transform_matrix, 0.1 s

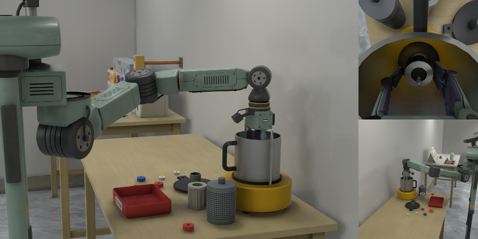R 804 99 151, 0 -1 -100, -3 100 -1, 70. Base. Camera 153 -1314 557, 27 95 -19, 96 -27 0
matrix: -0.999 -0.033 -0.001 0.804 -0.033 0.999 -0.005 0.099 0.001 -0.005 -1.000 0.151; gripper: 0.070
base: 0.000 0.000 0.000

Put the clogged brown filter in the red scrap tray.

matrix: -0.999 -0.032 0.000 0.804 -0.032 0.999 -0.005 0.099 0.001 -0.005 -1.000 0.151; gripper: 0.030
